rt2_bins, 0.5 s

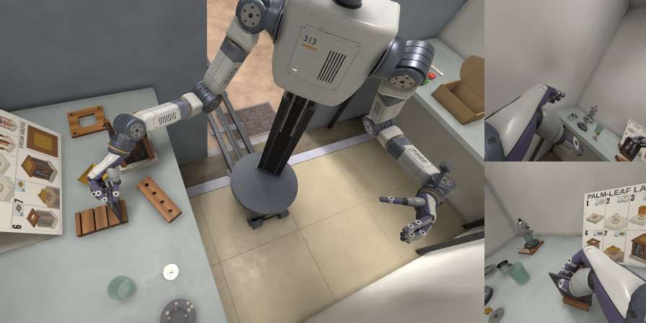R 650 -409 145, 55 50 -67, 72 -70 6, 0, tips 15 38 124, 21 53 125, 4 53 125, -13 52 123, -28 51 110. L 384 360 256, 43 -88 -19, -85 -34 -40, 96, tips 15 12 123, 21 -106 124, 4 -106 125, -13 -107 122, -28 -104 102. Base. Camera 783 -21 855, -52 -10 -85, -38 92 12

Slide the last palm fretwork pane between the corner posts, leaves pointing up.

0 128 128 157 128 128 128 255 128 128 128 128 128 128 129 126 128 128 128 128 128 128 128 128 128 128 128 128 128 0 128 128 128 128 128 128 128 128 128 128 128 128 128 128 128 128 128 128
